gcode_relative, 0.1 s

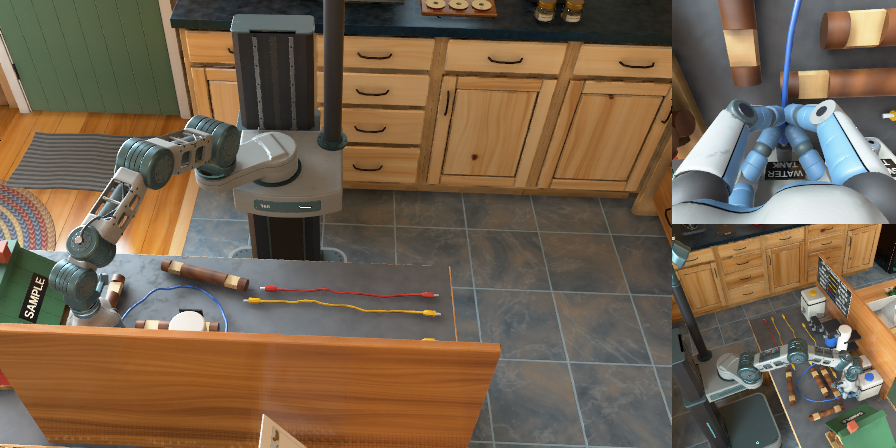R 599 -355 59, -4 0 -100, 75 66 -3, 5, tips 0 -10 157, 12 0 159, 0 15 155, -16 0 155. Base. Camera 1458 170 1401, -68 0 -73, -1 100 1

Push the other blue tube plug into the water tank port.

G91 G1 X2.5 Y0.0 Z0.3 A0.0 B0.0 C0.0 S0.0
